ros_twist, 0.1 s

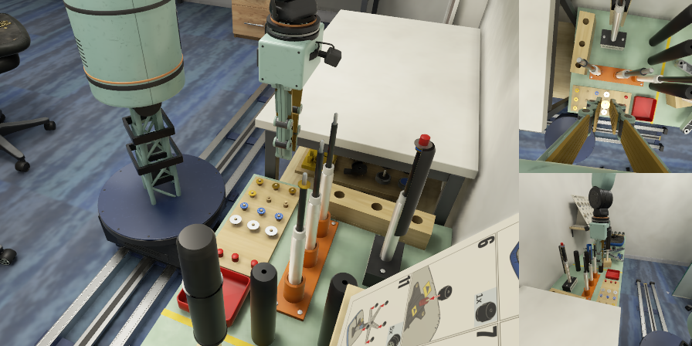R 159 -630 297, 0 0 -100, -78 -63 0, 21. Base. Camera -212 -1197 799, 36 67 -65, 88 -48 0

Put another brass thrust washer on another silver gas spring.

twist: {linear: {x: -0.021, y: -0.120, z: 0.200}, angular: {x: 0.00, y: 0.00, z: 0.00}}
gripper: {position: 0.013}
cmd_vel: {linear: {x: 0.000, y: 0.000}, angular: {z: 0.00}}
